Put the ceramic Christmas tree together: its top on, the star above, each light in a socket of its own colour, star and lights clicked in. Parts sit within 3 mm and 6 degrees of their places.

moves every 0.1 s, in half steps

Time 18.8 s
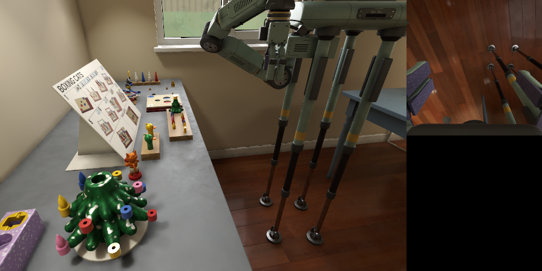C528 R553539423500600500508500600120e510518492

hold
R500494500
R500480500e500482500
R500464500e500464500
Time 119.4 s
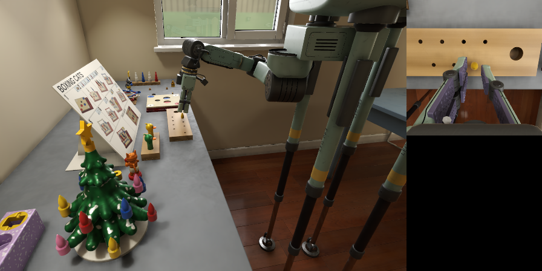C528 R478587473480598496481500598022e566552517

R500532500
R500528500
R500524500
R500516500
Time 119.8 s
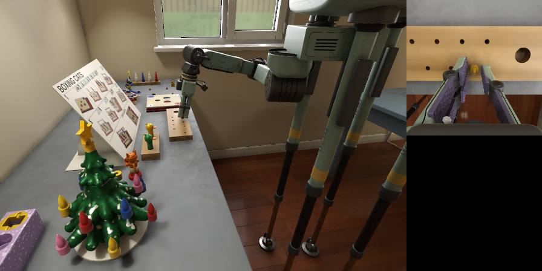C528 R478593473480598496481500598022e567556517

hold
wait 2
R500498500500500500478
hold
R500500500
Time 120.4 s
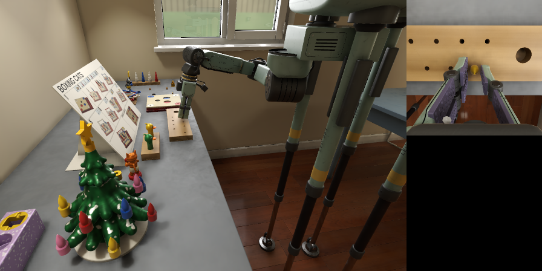C528 R478593473480598496481500598017e567556517

hold
hold
hold
hold
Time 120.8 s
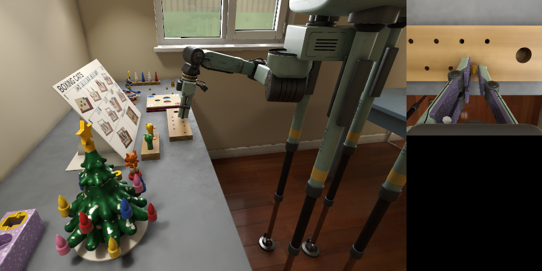C528 R478593473480598496481500598011e567556517

hold
hold
hold
R500478500
R499454497
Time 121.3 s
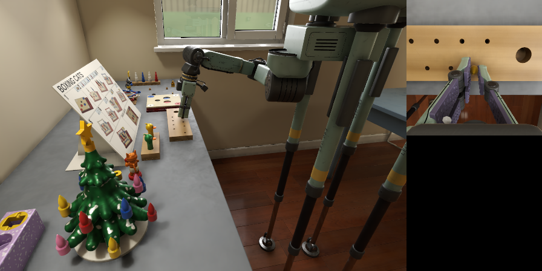C528 R478592473480598496481500598011e567555517

R495426484500498500500
R492410464500496500500
R487406432500488500500
R481412401500480500500
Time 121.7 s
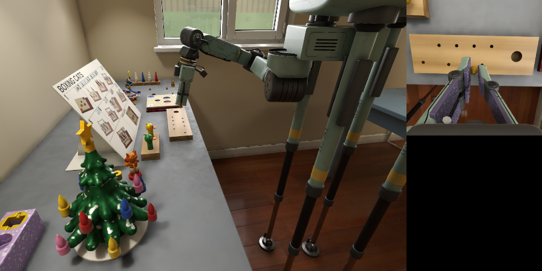C528 R477576468480598496480500598011e559544517

R477426380500474500500
R474438372500470500500
R474450368498468499500
R474456360497466501500
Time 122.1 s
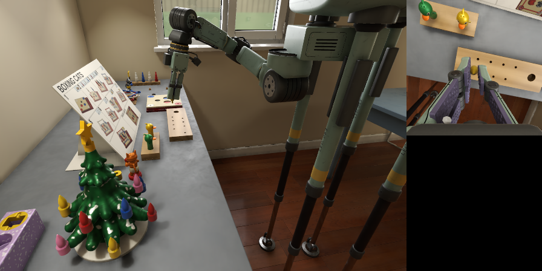C528 R472560440482598492458499591011e537531510

R474464360499466502500
R474470360499466502500
R473476362499466502500
R472480359497466501500
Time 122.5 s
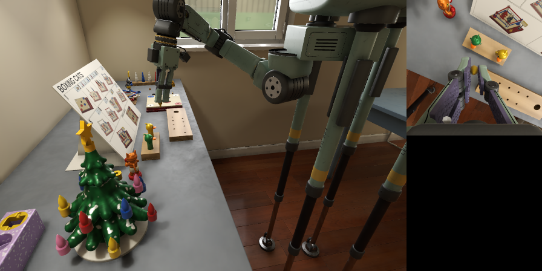C528 R467554414483598489440499580011e513523495

R472488359499468502500e412472402
R469492356499468502500e417476393
R468502357499468502500e424484388
R467512359497470501500e430498387
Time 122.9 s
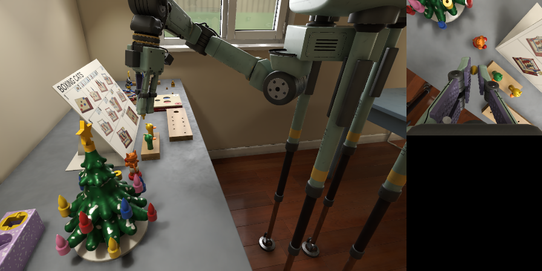C528 R461551384487598485423499564011e495518472

R466526370499478502500
R467536384499484502500
R472546405
R476550432
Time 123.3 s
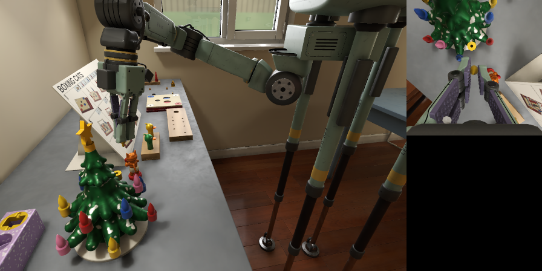C528 R454558356489598483414499551011e485520451

R482546458499500502500
R486540476
R491524491
hold
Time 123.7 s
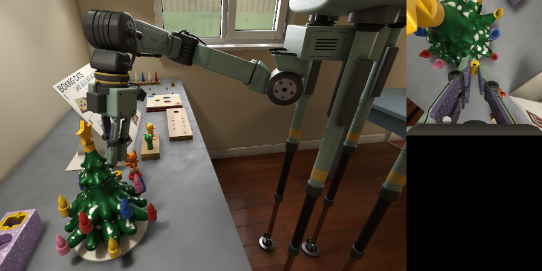C528 R451566350489598483414499551011e482523445

R499500502
hold
hold
R499508502500498496500
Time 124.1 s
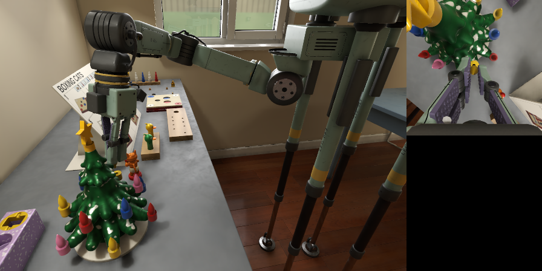C528 R451566350489598483414499551011e482523446

R499514502500498491500
R498518499
R500518500499500497500
R500516500
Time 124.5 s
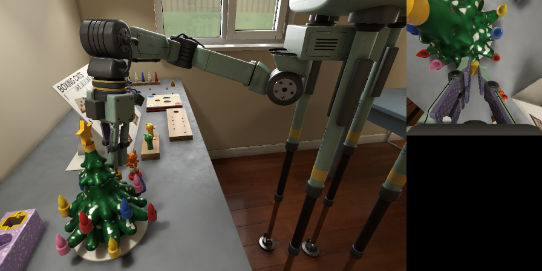C528 R451569350493598483413503550011e482526445

R500514500
R500508500
hold
hold
hold
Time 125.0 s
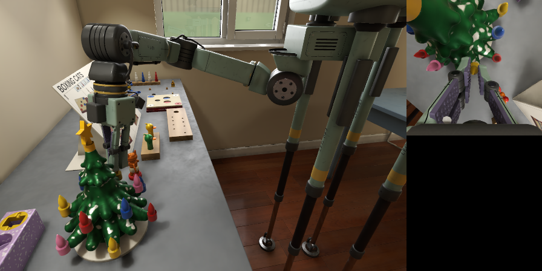C528 R451571350493598482413503550011e482527446

R500508500
R500514500
R500518500
R500514500
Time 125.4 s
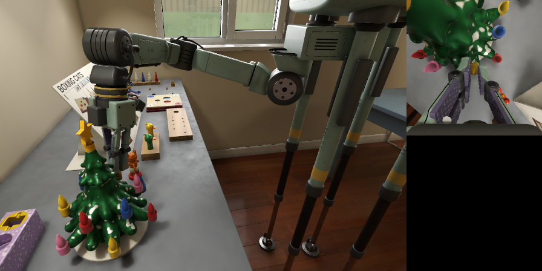C528 R451572350493598482414503550011e481528446

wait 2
R500506500
R500500500
R500498500
hold
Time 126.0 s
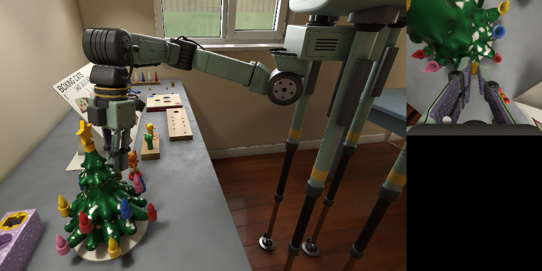C528 R451572350493598482414503550011e481527446

hold
R500498500500500500510
hold
hold
hold
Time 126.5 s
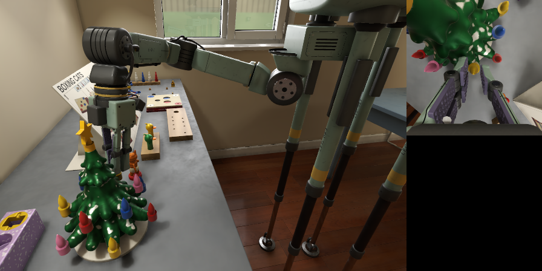C528 R451572350493598482414503550021e482527446

hold
hold
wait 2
R503482506
R508462515
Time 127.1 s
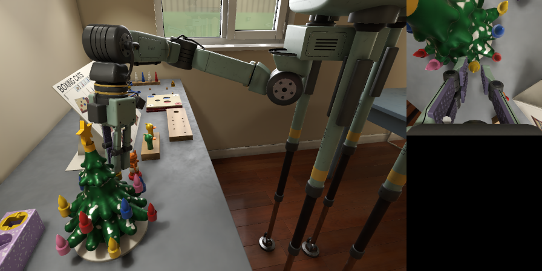C528 R451570351493598482414503550021e482527446

R520440529500502500500
R534430541500504500500
R555434553
R570450559
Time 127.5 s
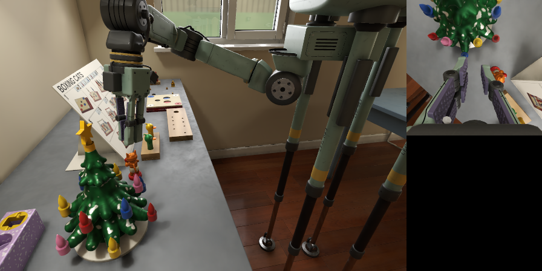C528 R458558358492598482414502552021e486520454

R572468555
R563478543501498498500
R547486530
R534492521501496498500
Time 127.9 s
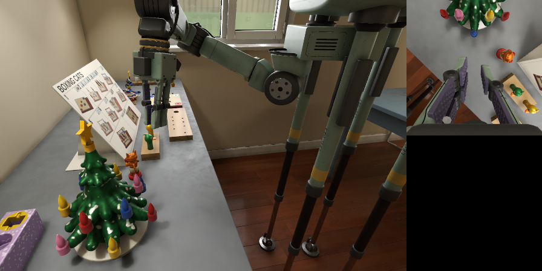C528 R471552368492598482414502551021e491518464

R519496511
hold
hold
hold
